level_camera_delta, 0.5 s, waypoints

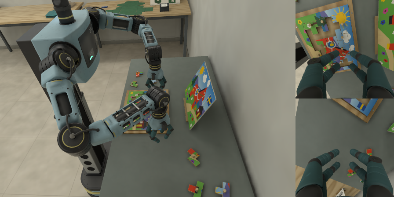R -1 684 521, 0 100 0, 90 0 45, 24, tips 18 -20 131, 19 20 131, -19 19 131, -19 -19 131. L -5 684 846, 0 100 0, 96 0 -28, 24, tips 19 20 131, 19 -20 131, -19 -20 131, -19 20 131. Base. Camera 855, -5 67 74, 100 8 0

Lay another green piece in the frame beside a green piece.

R500500500500500500501t500500500i500500500m500500499r500500500 L500500500500500500501t500500500i500500500m500500500r500500500 B503411663
